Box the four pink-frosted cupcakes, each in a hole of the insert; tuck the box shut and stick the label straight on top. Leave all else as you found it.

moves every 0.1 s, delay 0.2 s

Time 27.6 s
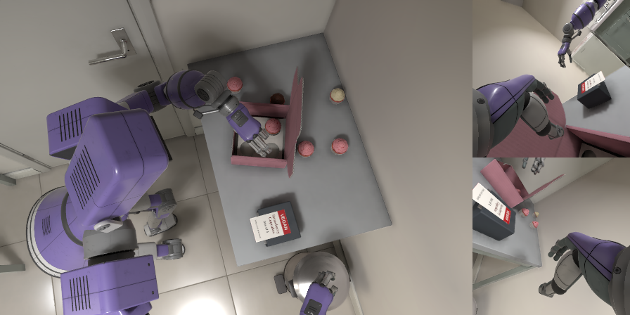C576 R563769222554583515521470593061t515508624i524585625m506585625r490540566e467745159 L516764324550584479450548572062t515492625i524415626m506416625r490460566e430782369

B500473570
B500471574
B500470576
B500470578
B500471574
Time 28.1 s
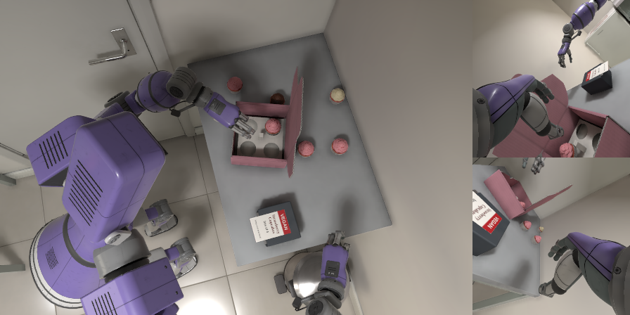C576 R573769250548583528496470595061t515508624i524585625m506585625r490540566e496745164 L501764337554584493433548557062t515492625i524415626m506416625r490460566e408782359

B499472571
B499474567
B500477561
B500481551
L500501502 B499483543
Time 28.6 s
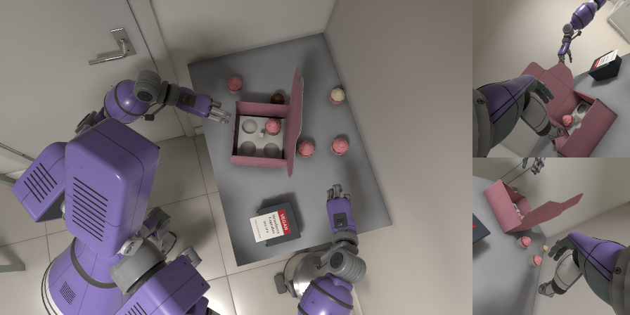C576 R576769282538583540470470590061t515508624i524585625m506585625r490540566e526745179 L483764346554584508420548536062t515492625i524415626m506416625r490460566e386782341

B499488531
B500492521
B500496510
hold
hold
